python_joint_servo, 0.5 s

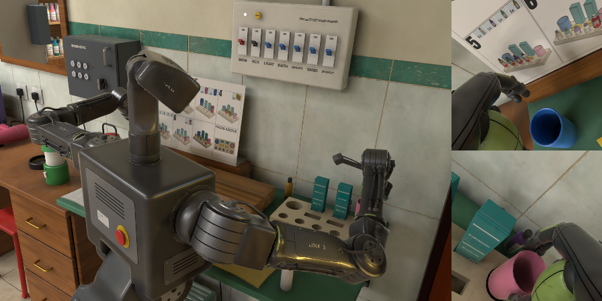R joints 65 31 -41 76 50 -79 12, 645 -219 963, 0 1 -100, 97 25 1, 49, tips 15 14 124, 24 77 126, 6 78 125, -10 43 56, -22 42 51. L joints 93 100 -85 97 75 -64 26, 392 609 985, -1 0 -100, -89 -45 0, 83, tips 15 2 125, 24 -96 125, 6 -96 125, -10 -40 66, -21 -39 60. Torso joints 385. Base. Camera -384 -651 1559, 65 66 -39, 72 -69 4
right.servo_j([1.135, 0.541, -0.711, 1.319, 0.866, -1.384, 0.208])
right.gripper.move(0.049)
right.move_thumb(0.015, 0.014, 0.124)
right.move_index(0.024, 0.077, 0.126)
right.move_middle(0.006, 0.078, 0.125)
right.move_ring(-0.010, 0.043, 0.056)
right.move_little(-0.022, 0.042, 0.051)
left.servo_j([1.616, 1.751, -1.484, 1.686, 1.307, -1.115, 0.450])
left.gripper.move(0.083)
left.move_thumb(0.015, 0.002, 0.125)
left.move_index(0.024, -0.096, 0.125)
left.move_middle(0.006, -0.096, 0.125)
left.move_ring(-0.010, -0.040, 0.066)
left.move_little(-0.021, -0.039, 0.060)
torso.move(0.385)
base.move(0.000, 0.000, 0.000)

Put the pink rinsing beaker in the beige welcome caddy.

right.servo_j([1.111, 0.542, -0.714, 1.321, 0.857, -1.360, 0.208])
right.gripper.move(0.035)
right.move_thumb(0.016, 0.032, 0.122)
right.move_index(0.023, 0.068, 0.124)
right.move_middle(0.007, 0.069, 0.123)
left.move_little(-0.021, -0.039, 0.059)
